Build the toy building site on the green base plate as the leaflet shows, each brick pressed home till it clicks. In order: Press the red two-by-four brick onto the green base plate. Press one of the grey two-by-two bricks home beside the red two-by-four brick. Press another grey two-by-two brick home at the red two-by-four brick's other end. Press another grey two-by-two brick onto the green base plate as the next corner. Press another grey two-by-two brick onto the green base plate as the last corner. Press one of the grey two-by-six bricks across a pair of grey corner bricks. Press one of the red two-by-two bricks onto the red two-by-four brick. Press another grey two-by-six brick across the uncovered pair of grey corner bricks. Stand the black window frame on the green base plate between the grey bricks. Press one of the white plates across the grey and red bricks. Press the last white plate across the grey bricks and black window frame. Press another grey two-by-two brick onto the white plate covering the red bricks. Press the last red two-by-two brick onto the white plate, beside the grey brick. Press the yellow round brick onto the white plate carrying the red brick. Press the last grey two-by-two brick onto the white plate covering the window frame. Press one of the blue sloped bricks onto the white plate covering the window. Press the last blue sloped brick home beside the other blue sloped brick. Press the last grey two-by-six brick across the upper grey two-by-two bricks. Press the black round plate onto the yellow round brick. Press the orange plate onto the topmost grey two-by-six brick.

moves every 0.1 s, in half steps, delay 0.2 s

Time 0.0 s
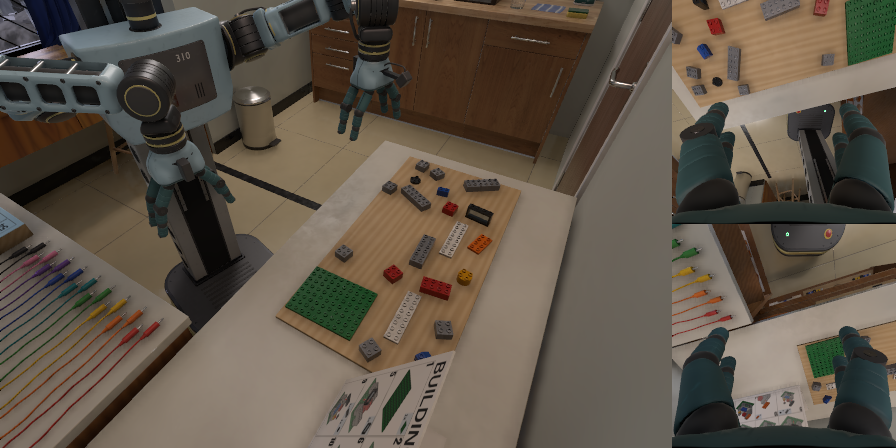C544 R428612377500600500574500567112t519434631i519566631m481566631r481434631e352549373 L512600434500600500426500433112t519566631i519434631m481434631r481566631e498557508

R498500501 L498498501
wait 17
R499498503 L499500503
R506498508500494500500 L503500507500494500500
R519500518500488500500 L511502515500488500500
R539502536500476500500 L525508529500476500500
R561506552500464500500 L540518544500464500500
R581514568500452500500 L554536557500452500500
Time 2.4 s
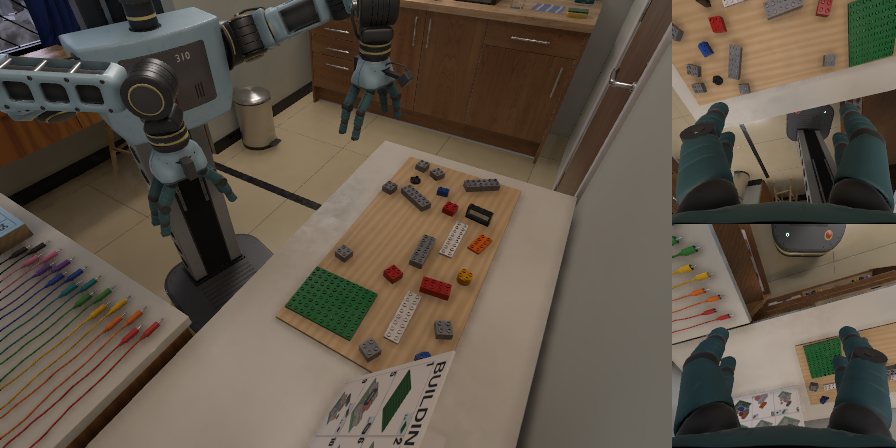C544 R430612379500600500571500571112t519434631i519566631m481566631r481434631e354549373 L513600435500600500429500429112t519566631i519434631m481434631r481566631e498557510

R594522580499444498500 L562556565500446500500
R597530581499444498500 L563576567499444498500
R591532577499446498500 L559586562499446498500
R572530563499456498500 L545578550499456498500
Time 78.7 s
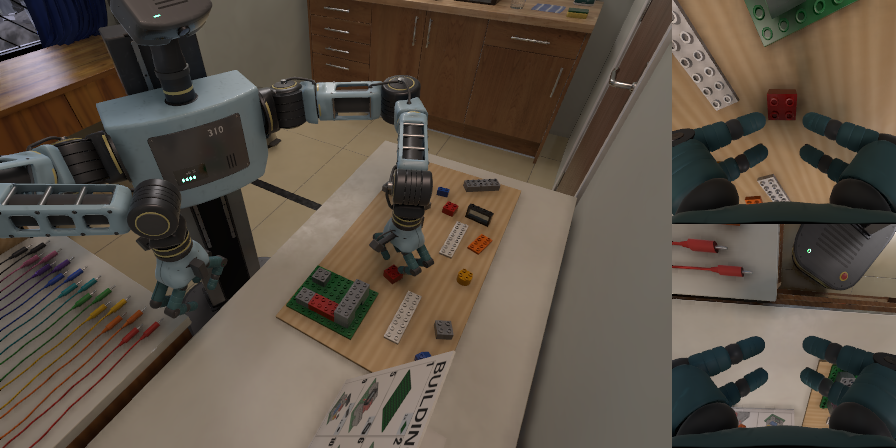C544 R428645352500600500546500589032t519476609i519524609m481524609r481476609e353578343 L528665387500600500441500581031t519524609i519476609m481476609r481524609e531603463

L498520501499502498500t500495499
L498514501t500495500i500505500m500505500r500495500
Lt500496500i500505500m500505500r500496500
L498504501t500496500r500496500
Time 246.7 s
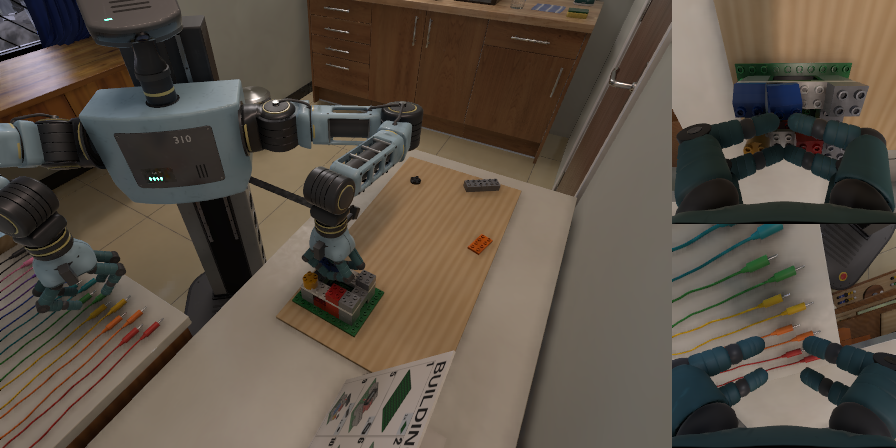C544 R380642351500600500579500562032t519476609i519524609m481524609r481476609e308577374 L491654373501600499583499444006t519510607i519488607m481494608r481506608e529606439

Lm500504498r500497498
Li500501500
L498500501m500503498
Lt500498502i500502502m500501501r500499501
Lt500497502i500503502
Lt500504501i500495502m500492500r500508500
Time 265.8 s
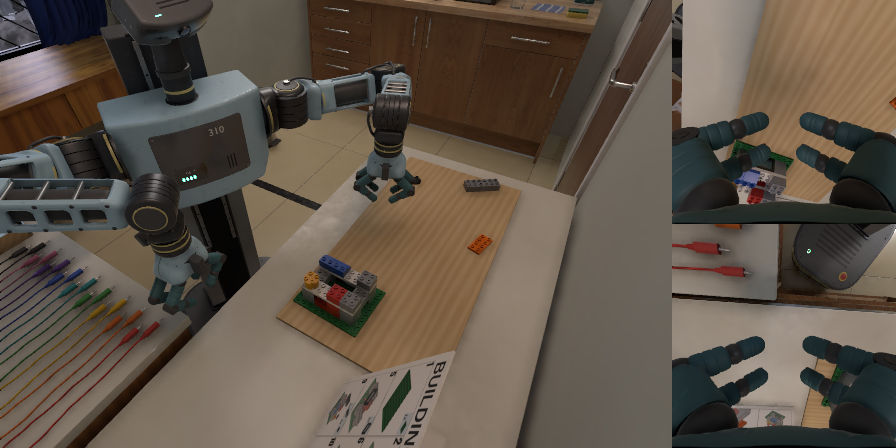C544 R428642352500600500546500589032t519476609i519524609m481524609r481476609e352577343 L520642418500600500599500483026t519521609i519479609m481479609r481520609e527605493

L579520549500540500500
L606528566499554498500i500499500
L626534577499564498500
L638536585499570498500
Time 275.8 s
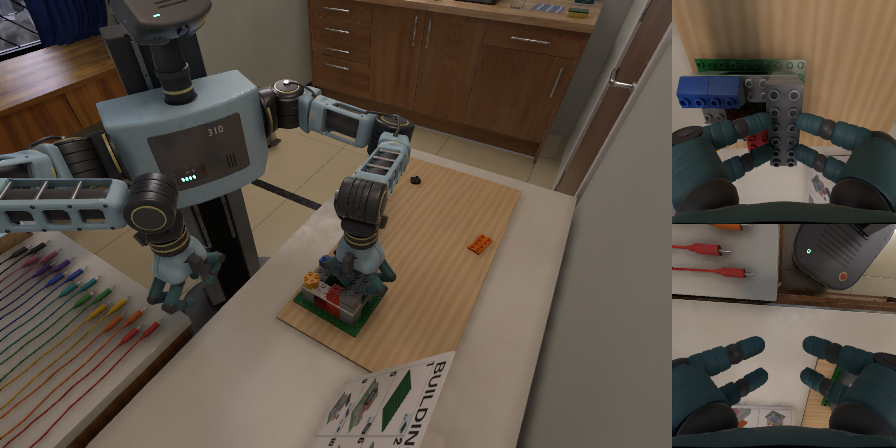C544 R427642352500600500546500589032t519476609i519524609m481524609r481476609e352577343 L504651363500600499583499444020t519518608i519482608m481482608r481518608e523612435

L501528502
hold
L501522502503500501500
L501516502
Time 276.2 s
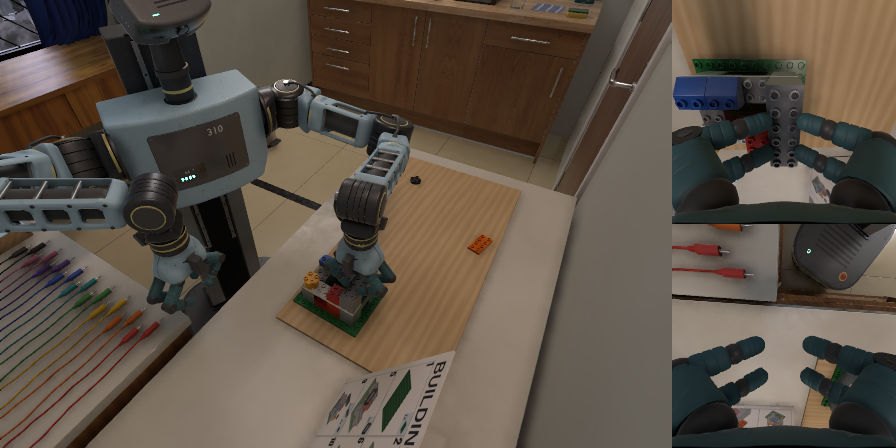C544 R427642352500600500546500589032t519476609i519524609m481524609r481476609e353577343 L504652363500600499583499444020t519518607i519482607m481482607r481518608e523613436

L501512502
L501506502
L501500502
L501496502
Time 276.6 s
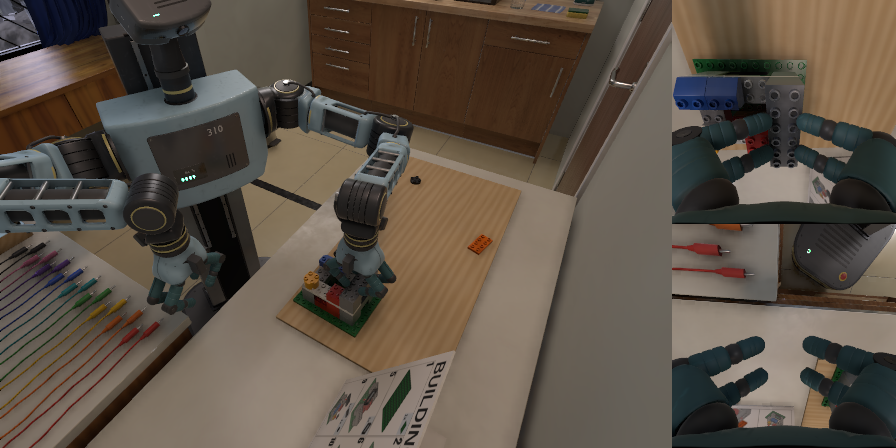C544 R428642352500600500546500589032t519476609i519524609m481524609r481476609e353577343 L504652363500600500583500444020t519518607i519482607m481482607r481518607e523613435

L501494502
L501492502
L499492503
hold
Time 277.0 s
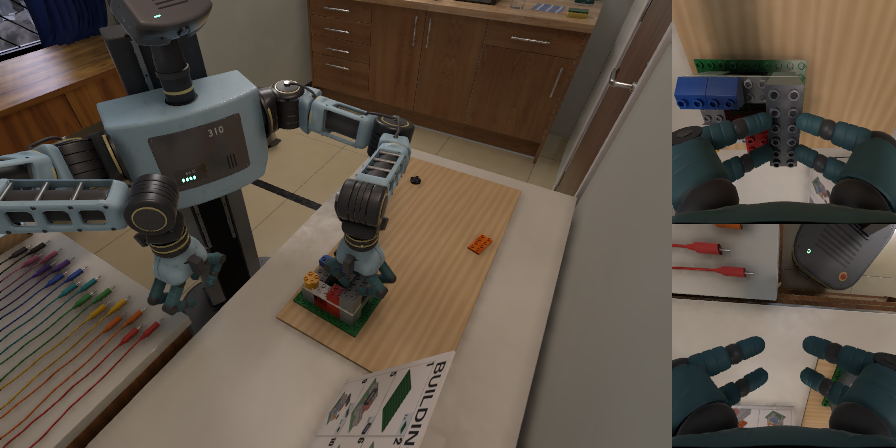C544 R428642352500600500546500589032t519476609i519524609m481524609r481476609e352577344 L504652363500600500583500444020t519518608i519482608m481482608r481518608e523612435

hold
L498496501
hold
hold
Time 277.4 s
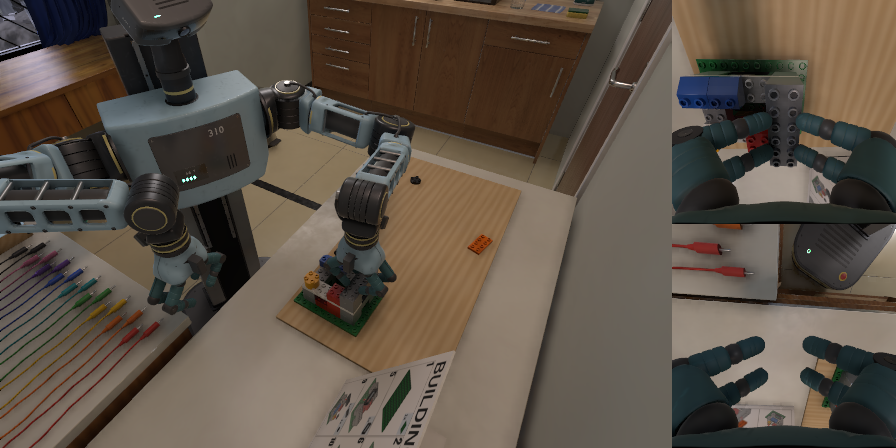C544 R428642352500600500546500589032t519476609i519524609m481524609r481476609e352577344 L504651363500600500583500444020t519518608i519482609m481482609r481518608e523612435

L499500503t500494497r500491495
L499502503t500497499i500505497m500505497r500496498
L499504503t500501500i500499500m500499500r500501500
Lt500503500i500497500m500497500r500503500
L498498501t500505500i500495500m500495500r500505500
L498490501i500495500m500495500
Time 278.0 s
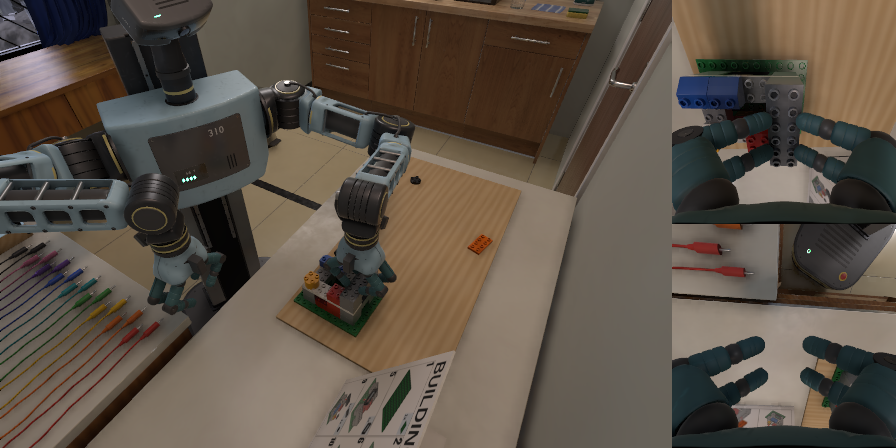C544 R428642352500600500546500589032t519476609i519524609m481524609r481476609e352577343 L504652363500600500583500444021t519518608i519482609m481482609r481518608e523612435

L499480503t500503500m500496500r500504500
L501474508i500498500
L509478527500504500500
L519484551500508500500t500501501r500501501
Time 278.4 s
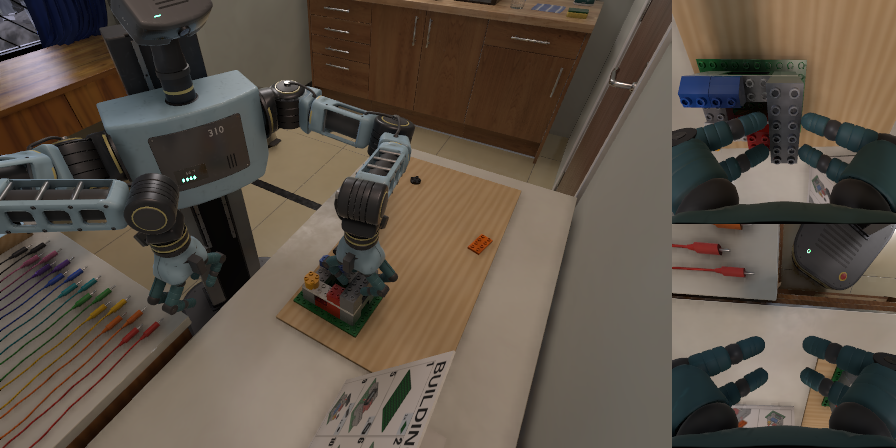C544 R428642352500600500546500589032t519476609i519524609m481524609r481476609e352577343 L504650363500600500583500444030t519523608i519477609m481477609r481523608e523611435

L533492588500516500500
L547496621500522500500
L556498648500526500500
L563498665502528499500
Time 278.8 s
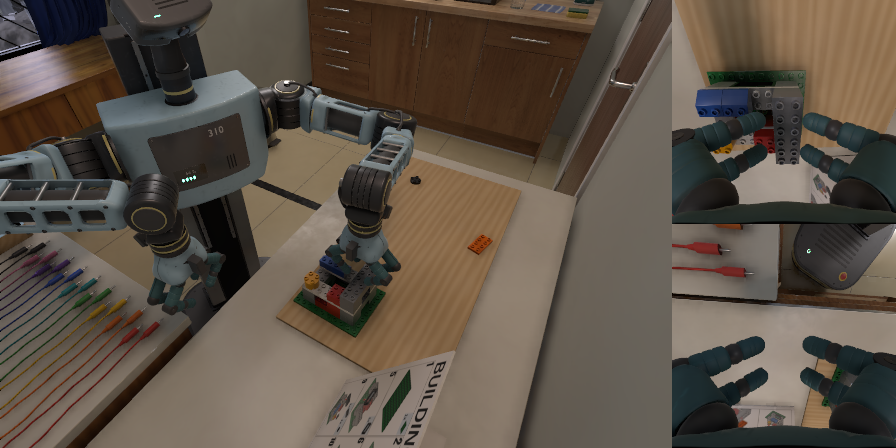C544 R428642352500600500546500589032t519476609i519524609m481524609r481476609e352577343 L507648371500600500580500440032t519524609i519476609m481476609r481525609e528611445

L564498673502530499500
L565500675502530499500
L565500675503532501500
L565500675503532501500
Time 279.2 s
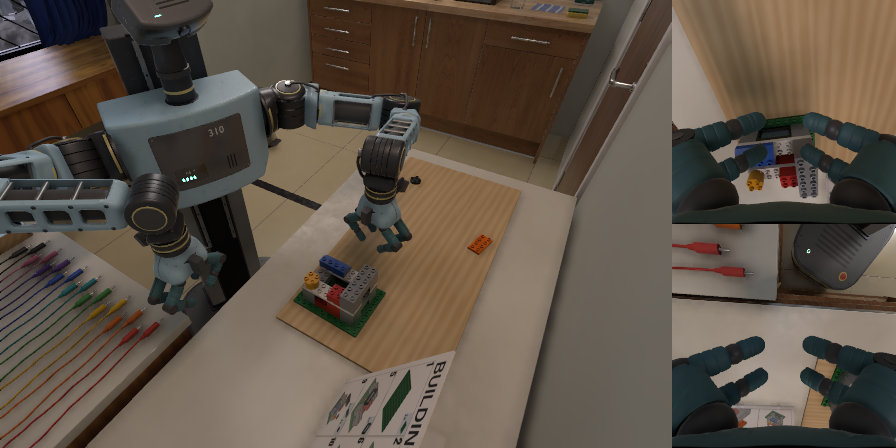C544 R428642352500600500546500589032t519476609i519524609m481524609r481476609e352577343 L517648394500600499571499430032t519524609i519476609m481476609r481525609e532611471

L563498675503532501500
L563498675502530499500
L563500675502530499500e407464656
L563506675502530499500e395464637
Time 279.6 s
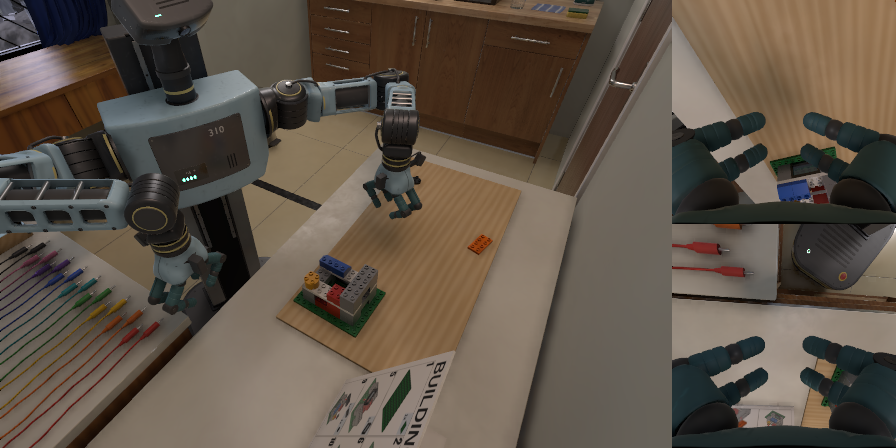C544 R428642352500600500546500589032t519476609i519524609m481524609r481476609e352577343 L527648420500600499559499419032t519524609i519476609m481476609r481525609e524605499

L562528674502530499500e387474623
L564554673502530499500e387478604
L561578665502530499500
L555592651502528499500
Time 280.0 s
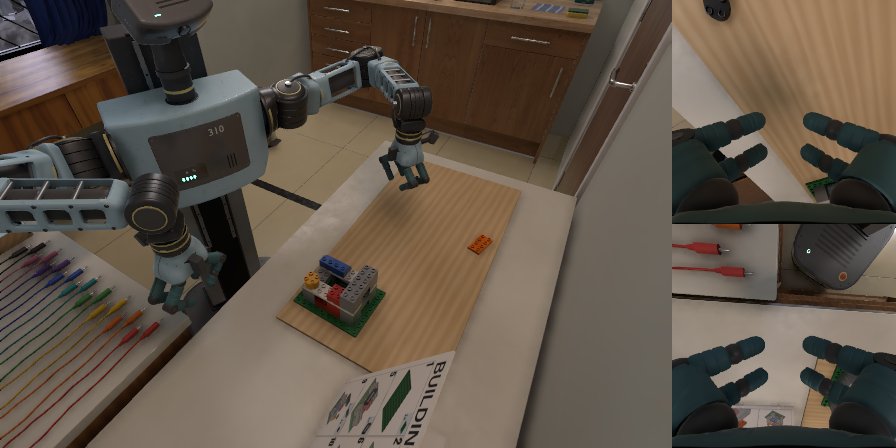C544 R428642352500600500546500589032t519476609i519524609m481524609r481476609e352577343 L537650445500600499545499411032t519524609i519476609m481476609r481525609e508600519

L542586621502522499500
L529566590
L517540556501508497500
L508520529
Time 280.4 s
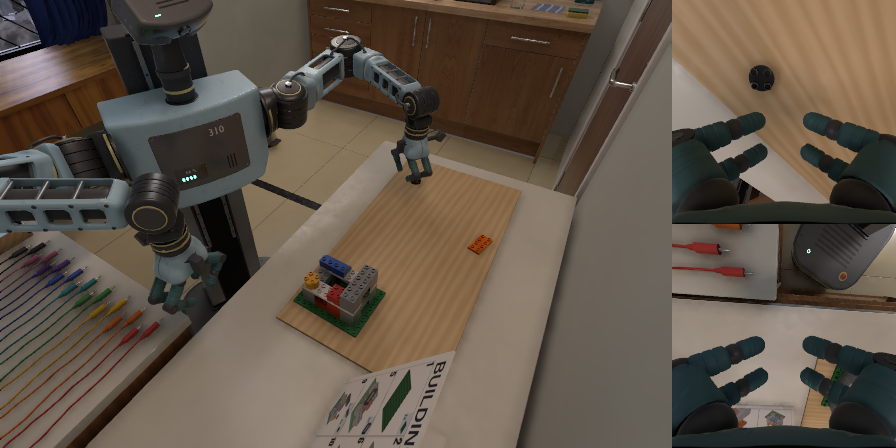C544 R428642352500600500546500589032t519476609i519524609m481524609r481476609e352577343 L545663467499600499533500406032t519524609i519476609m481476609r481525609e498598527

hold
hold
hold
hold
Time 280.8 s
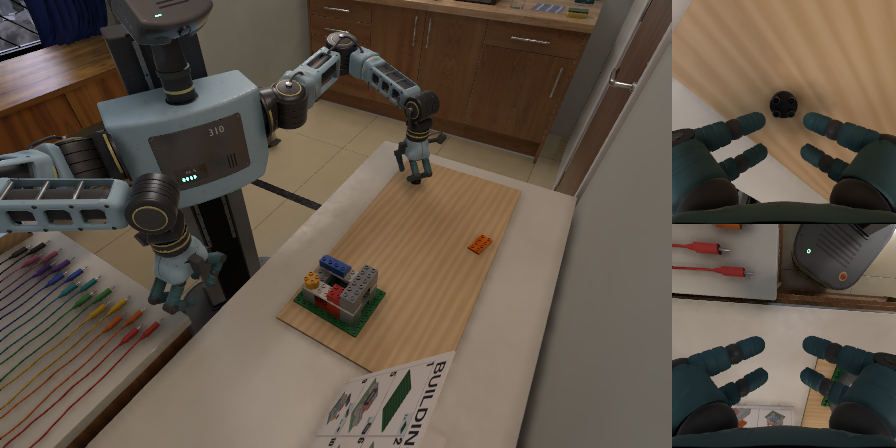C544 R428642352500600500546500589032t519476609i519524609m481524609r481476609e353577343 L547667472500600500530500405032t519524609i519476609m481476609r481525609e496598528

hold
hold
L497498499
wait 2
L496506500
L496516500
L496526500
L497530499t500495500i500505500m500505500r500495500
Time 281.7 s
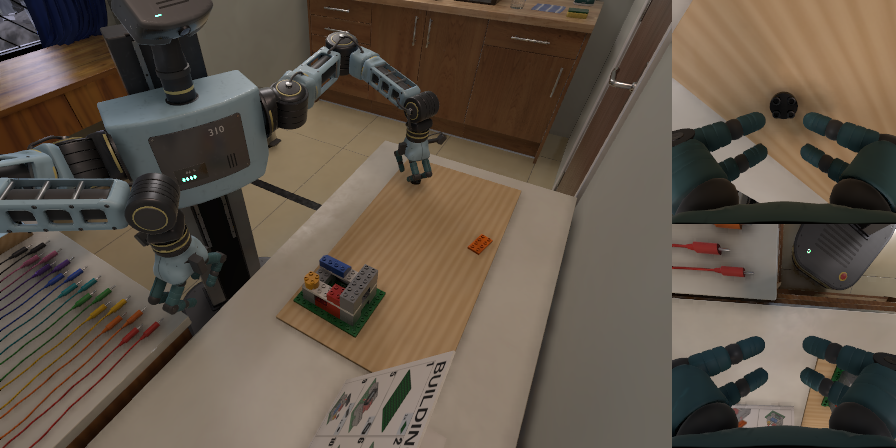C544 R428642352500600500546500589032t519476609i519524609m481524609r481476609e353577343 L547667472500600500530500405032t519524609i519476609m481476609r481525609e496598528

L497528499
L497522499t500495500i500505500m500505500r500495500
L498514501t500495500i500505500m500505500r500495500
Lt500495500i500505500m500505500r500495500
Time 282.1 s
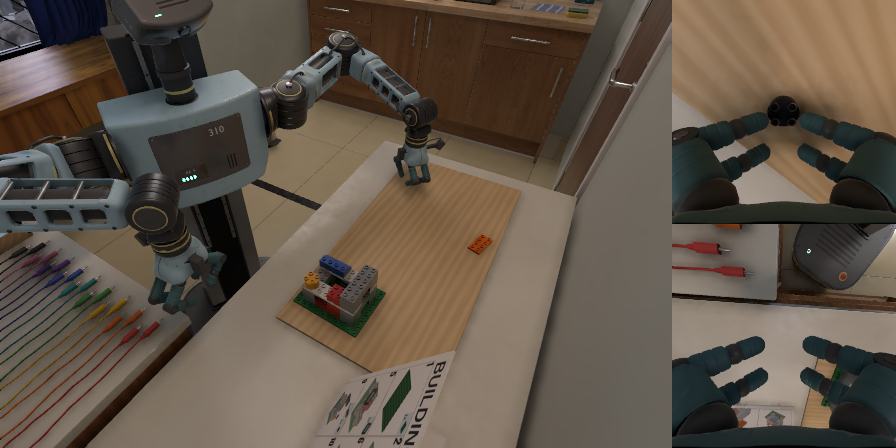C544 R428642352500600500546500589032t519476609i519524609m481524609r481476609e353577343 L547672472500600500530500405023t519520609i519480609m481480609r481520609e497598527

L498502501t500495500i500502500m500505500r500495500
Lt500500499i500500499m500505501r500495500
L498504501t500500499i500500499m500505500r500495500
L498504501501500502500m500505500r500495500
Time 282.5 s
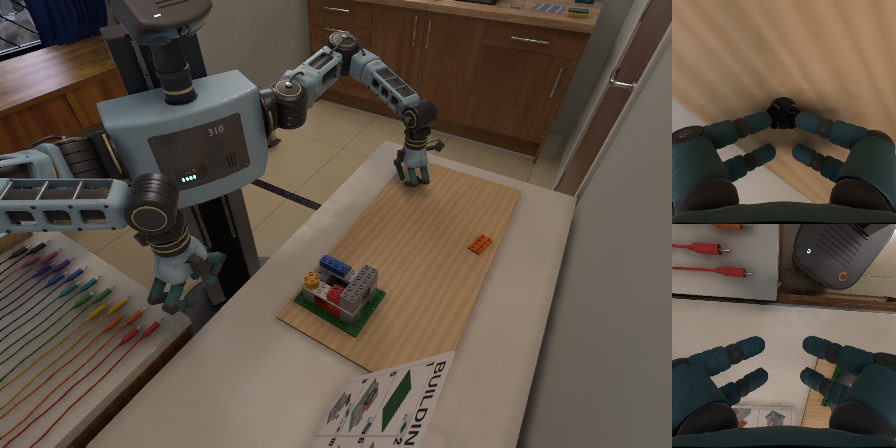C544 R428642352500600500546500589032t519476609i519524609m481524609r481476609e353577343 L547672471501600500530500405020t519517610i519481610m481485609r481515609e498598527

Lt500496499i500504499m500502498r500497498
Lt500494497i500508496m500505495r500495495
L498498501t500492495i500512493m500507493r500493493
L499492503m500506495r500494495
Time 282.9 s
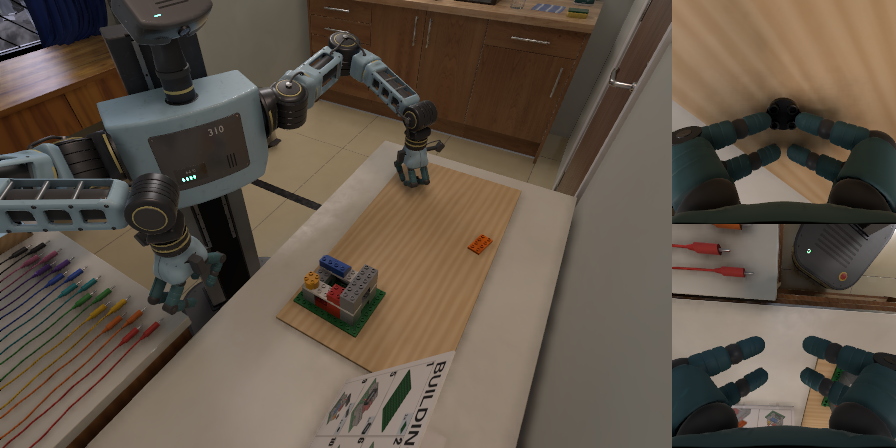C544 R428642352500600500546500589032t519476609i519524609m481524609r481476609e353577343 L547673471500600500530500405020t519517609i519481609m481490607r481510608e498598527

L496478502t500492495e493506505
L494456496500502500500m500502499r500498499
L479422476500506500500t500492496
L465392452500512500500
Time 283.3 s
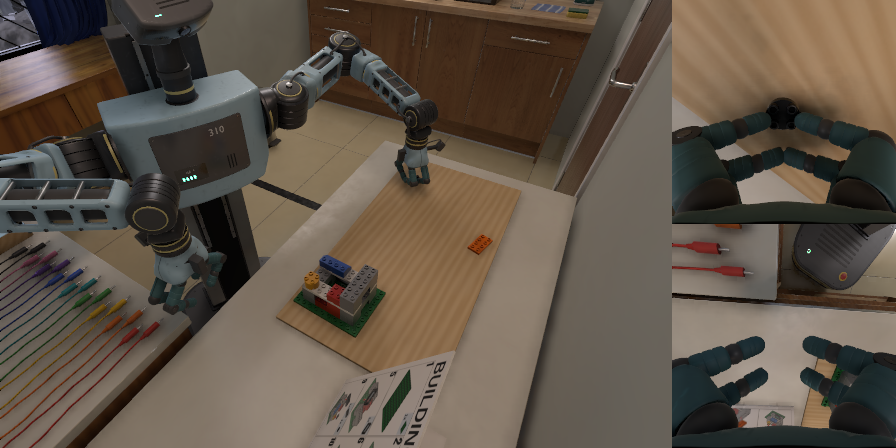C544 R428642352500600500546500589032t519476609i519524609m481524609r481476609e353577343 L547670472500600500530500405020t519517609i519481609m481494604r481506604e497598527

L439380417500522500500
L419384389500530500500e547510472
L402414365500536500500e572518455
L394446356500538500500
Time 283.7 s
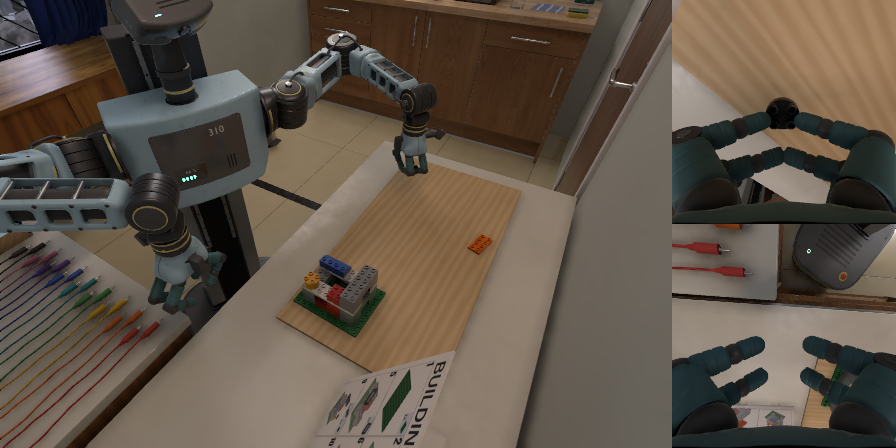C544 R428642352500600500546500589032t519476609i519524609m481524609r481476609e353577343 L540654462500600500522500402020t519517609i519481609m481494604r481506604e499598526

L391474348501540502500
L387488346499540503500
L385496344499540503500
L383498345498540501500
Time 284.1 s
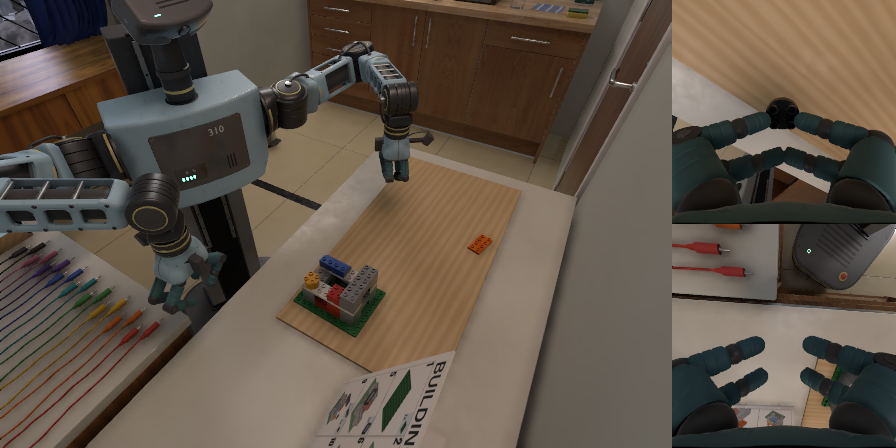C544 R428642352500600500546500589032t519476609i519524609m481524609r481476609e353577343 L525648440501600501502501400020t519517609i519481609m481494604r481506604e514601514

L382500343498542501500
L382500343498542501500e573542291
L382500343498542501500
L380498344498540501500
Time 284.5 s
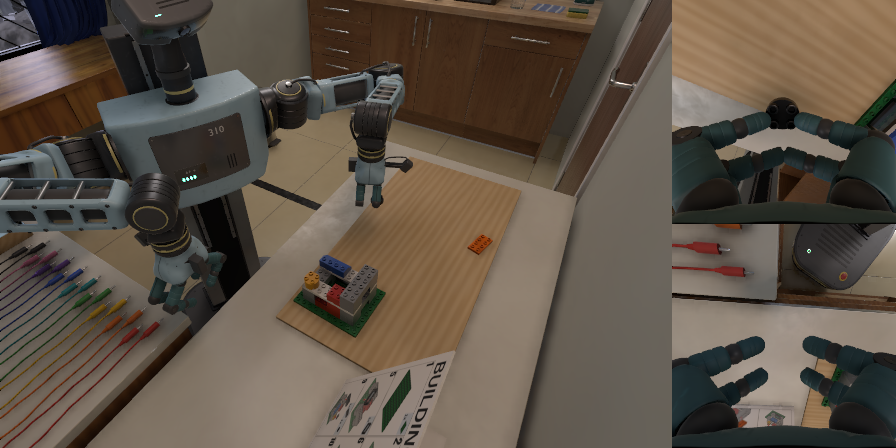C544 R428642352500600500546500589032t519476609i519524609m481524609r481476609e353577343 L508648416501600501481501402020t519517609i519481609m481494604r481506604e529608487

L381498346498540501500
L381498346496540502500e471494297
L389500354496538502500e457482321
L396500366496536502500
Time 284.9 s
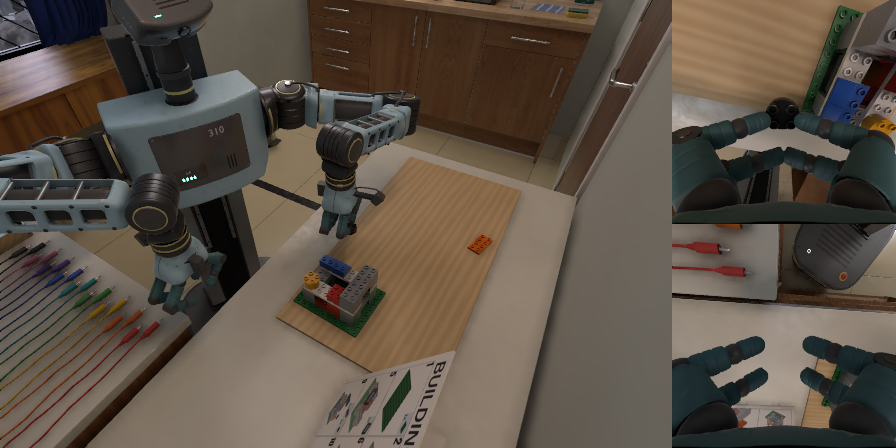C544 R428642352500600500546500589032t519476609i519524609m481524609r481476609e352577343 L491648393500600502461501408020t519517609i519481609m481494604r481506604e531611455

L418500393498530501500
L439500422497522499500
L463500453
hold
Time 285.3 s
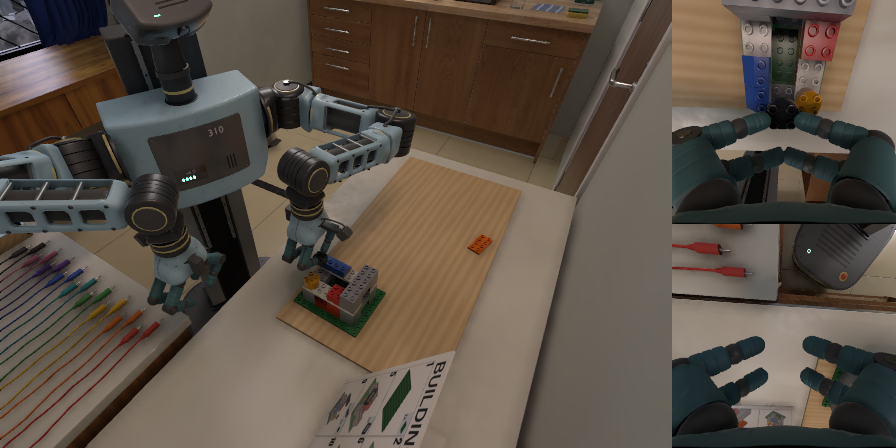C544 R428642352500600500546500589032t519476609i519524609m481524609r481476609e352577343 L478648375500600502447501415020t519517609i519481609m481494604r481506604e523608434

hold
hold
hold
hold
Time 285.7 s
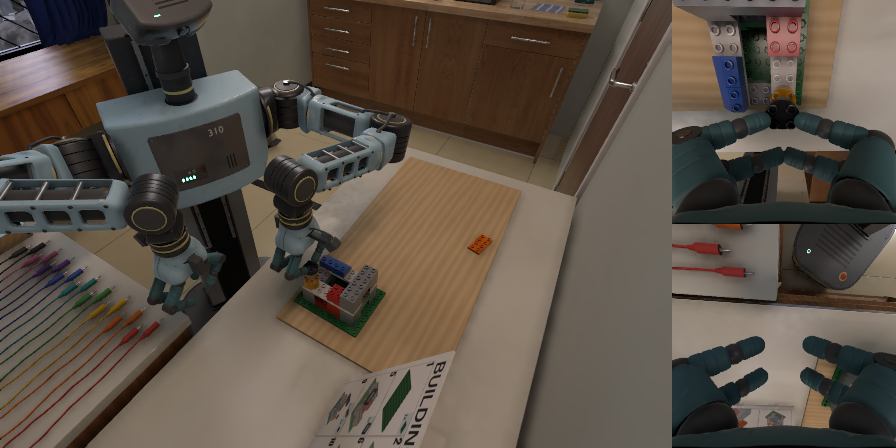C544 R428642352500600500546500589032t519476609i519524609m481524609r481476609e352577343 L475648372500600500444501417020t519517609i519481609m481494604r481506604e521608431

hold
hold
L500500504
hold
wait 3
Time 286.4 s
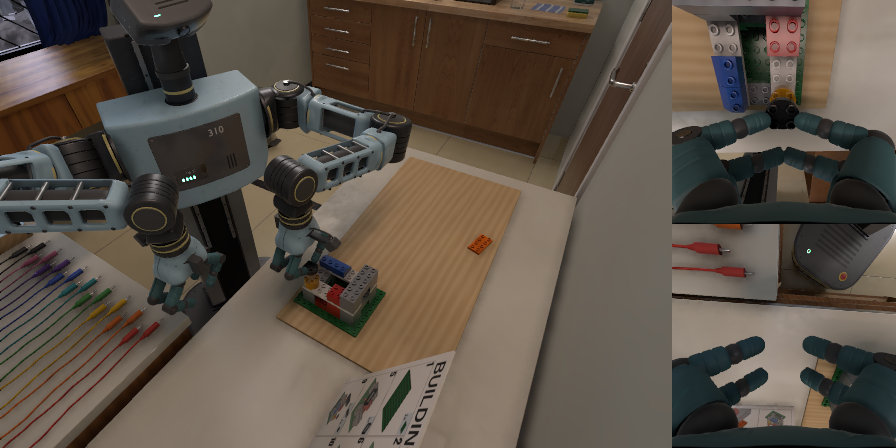C544 R428642352500600500546500589032t519476609i519524609m481524609r481476609e352577343 L475648372500600500444500417020t519517609i519481609m481494604r481506604e521608431

L500514500503500501500
L500528500503500503500
L500532500
L500526500503500501500
L501516502
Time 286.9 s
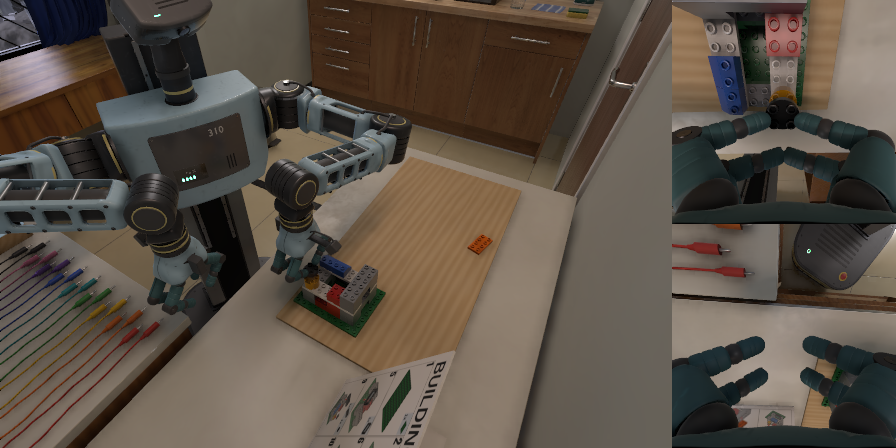C544 R428642352500600500546500589032t519476609i519524609m481524609r481476609e352577343 L475651372499600502444501417020t519517609i519481609m481494604r481506604e521610431

L499508503
hold
hold
hold
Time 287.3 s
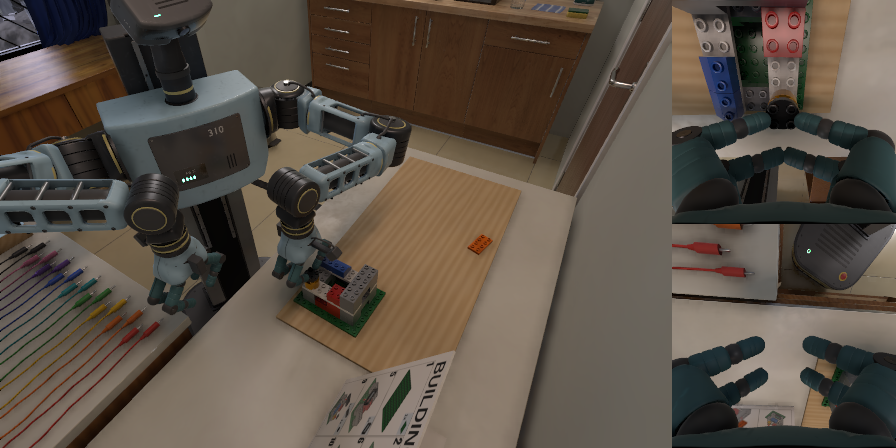C544 R428642352500600500546500589032t519476609i519524609m481524609r481476609e352577343 L475653372499600502444502417020t519517609i519481609m481494604r481506604e521611431

L499500503
L499502503501500502500
L499504503
L501506502
L501508502i500513491
L501510502
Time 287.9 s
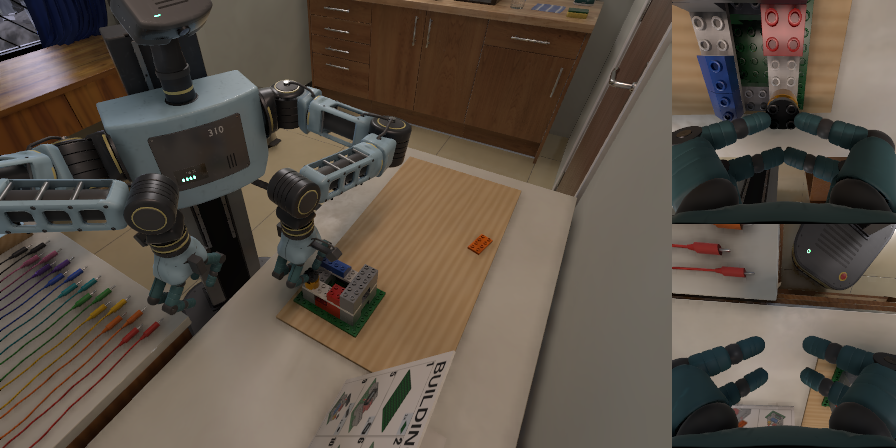C544 R428642352500600500546500589032t519476609i519524609m481524609r481476609e352577343 L475654372499600503444502417020t519517609i519481609m481494604r481506604e521611431

L499514503
L499518503
L499524503
L498524501
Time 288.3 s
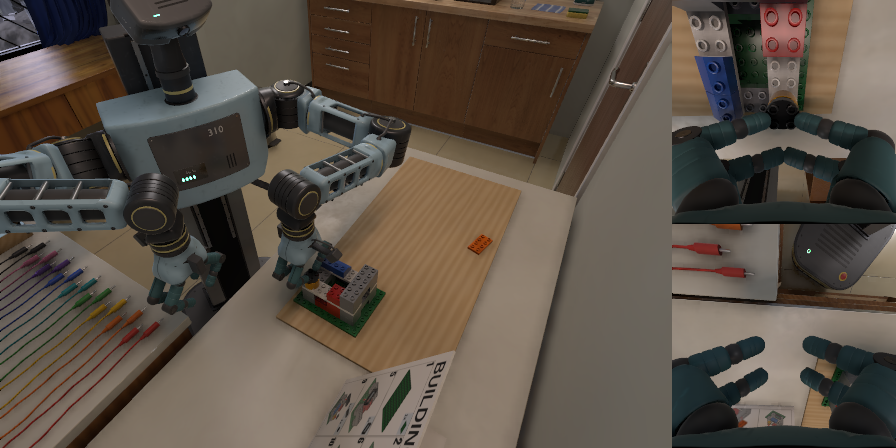C544 R428642352500600500546500589032t519476609i519524609m481524609r481476609e352577343 L475655372499600502444502417020t519517609i519481609m481494604r481506604e521611431

L499524503
L499522503i500513494
L499514503
L499508503
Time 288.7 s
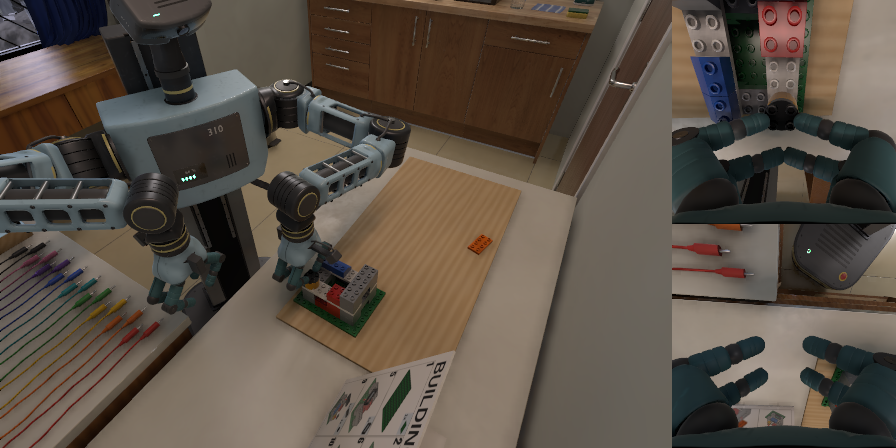C544 R427642352500600500546500589032t519476609i519524609m481524609r481476609e352577343 L475655372500600502444501417020t519516607i519480607m481494604r481506604e521612431

L501500502
L502496504
L499492503
L499492503
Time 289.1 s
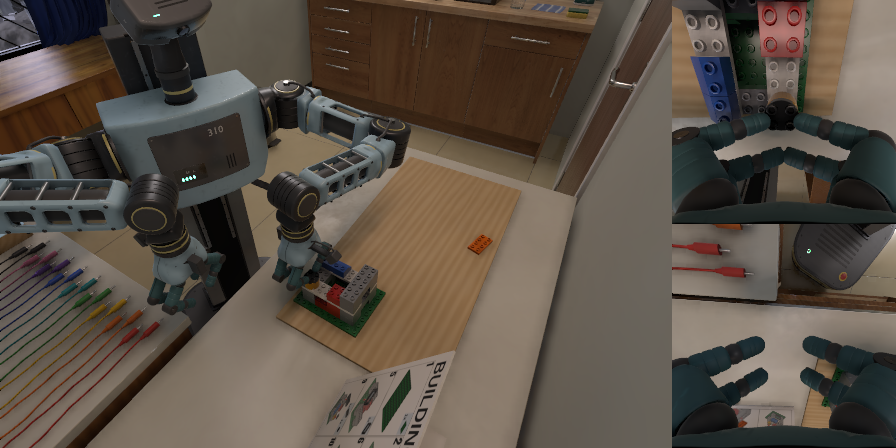C544 R428642352500600500546500589032t519476609i519524609m481524609r481476609e352577343 L475655372499600502444502417019t519516608i519481608m481494604r481506604e521612431

L499492503
hold
hold
hold
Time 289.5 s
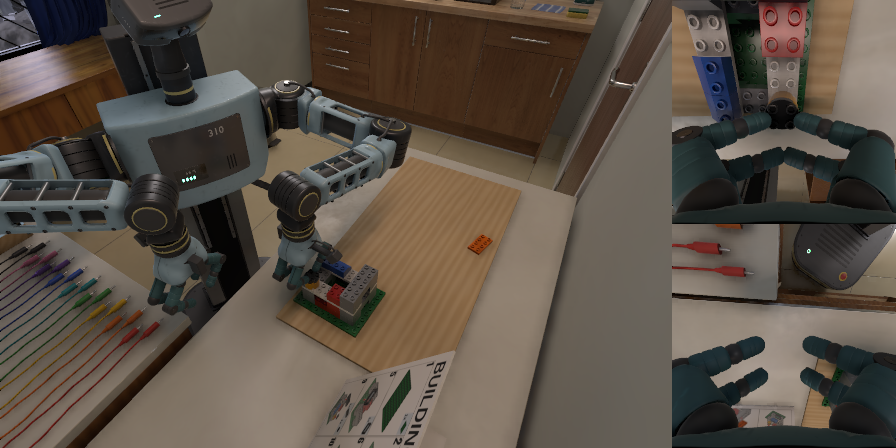C544 R428642352500600500546500589032t519476609i519524609m481524609r481476609e352577343 L475654372499600503444502417019t519516609i519481609m481494604r481506604e521611431

hold
L501500502t500492495i500513492m500502499
L501504502t500496497i500509495m500498501r500502501
Lt500503499i500501498m500489504r500511504
Lt500507500i500495500m500483505r500517505
L500498500t500508501i500494500m500485504r500515504
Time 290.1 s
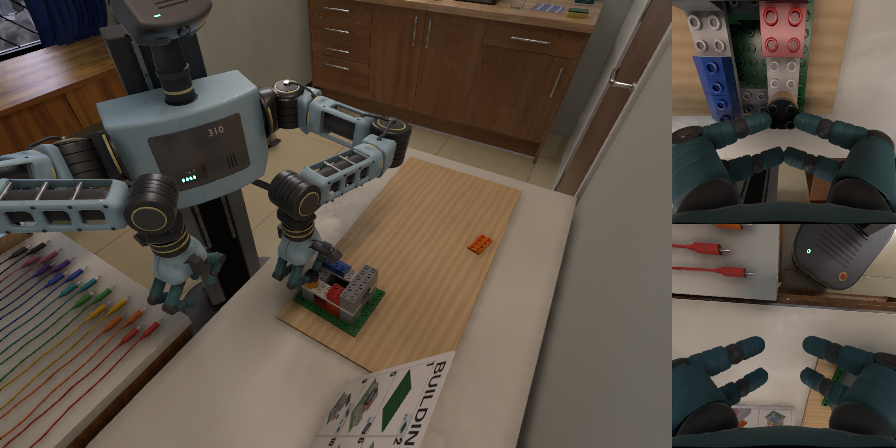C544 R428642352500600500546500589032t519476609i519524609m481524609r481476609e352577343 L475655372499600503444502417019t519517609i519482609m481491605r481509605e521611431

L498490501t500506501m500490502
L499478503
L504466505r500502500
L522462510500492500500
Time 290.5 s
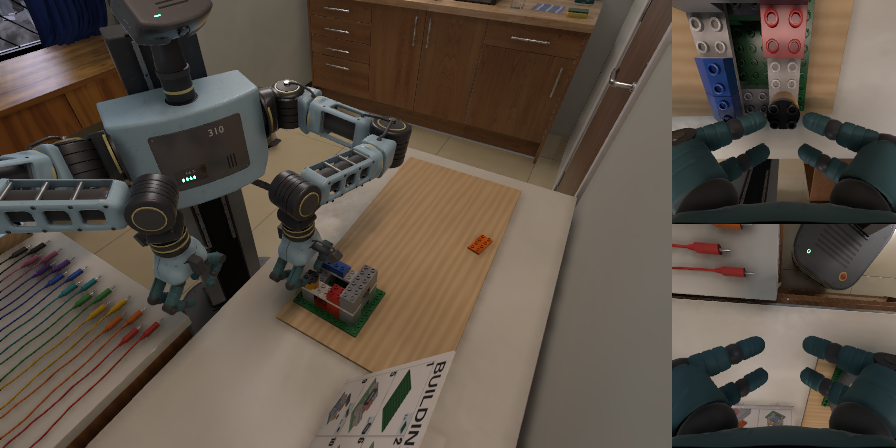C544 R428642352500600500546500589032t519476609i519524609m481524609r481476609e352577343 L475654372499600503444502417032t519524609i519476609m481477609r481523609e521611431

L545464518500484500500e519472531
L581474529500470500500e534470560
L612484540499460498500e540474585
L640494550499450498500
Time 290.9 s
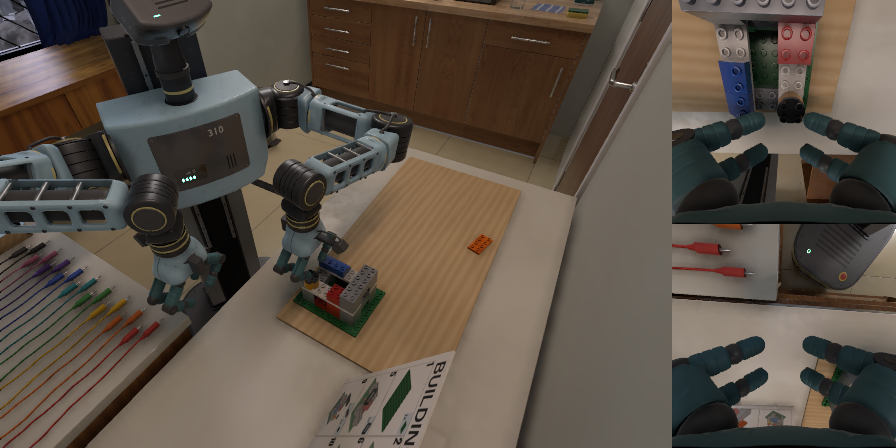C544 R428642352500600500546500589032t519476609i519524609m481524609r481476609e352577343 L481648374499600503450501414033t519525609i519476609m481476609r481524609e523608435

L656498556499444498500
L662500560499440498500
L664500561499438498500
L666500560499438498500
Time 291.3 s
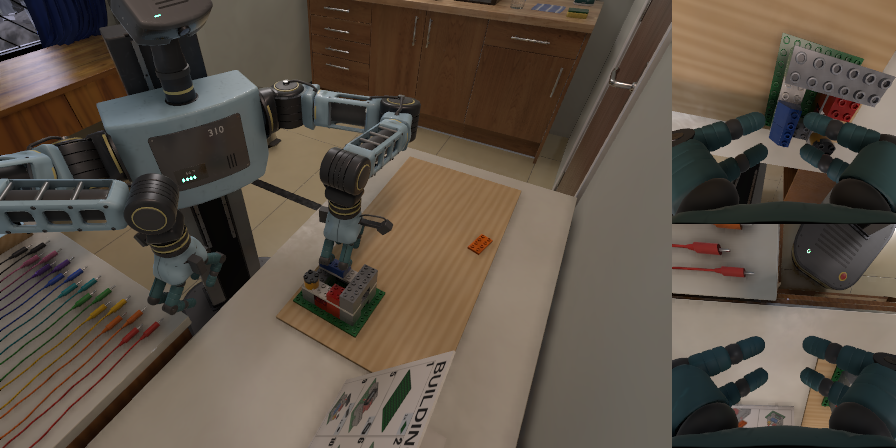C544 R428642352500600500546500589032t519476609i519524609m481524609r481476609e352577343 L503648381498600501475501403033t519525609i519476609m481476609r481524609e530606451

L666500560501438497500
L668500560501438497500
L668500560501438497500
L669504561501438497500
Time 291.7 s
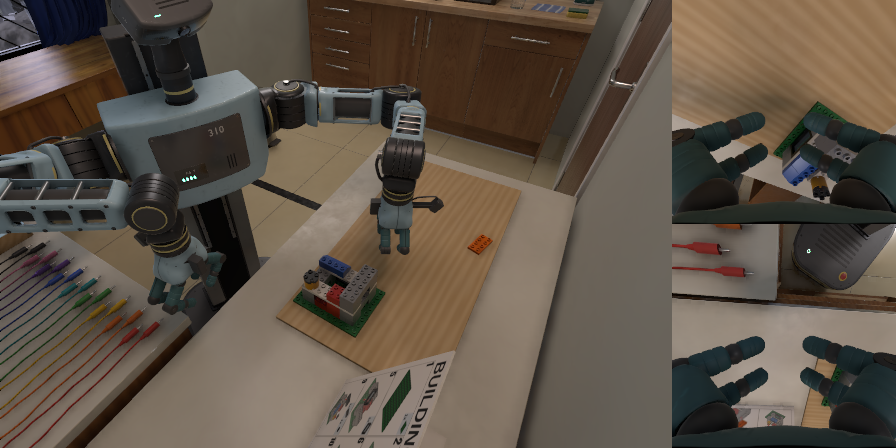C544 R428642352500600500546500589032t519476609i519524609m481524609r481476609e352577343 L528648390498600501507501400033t519525609i519476609m481476609r481524609e532607465

L667512562501438497500
L666534560500438496500
L664558559500440496500e500506506
L656582556500444496500
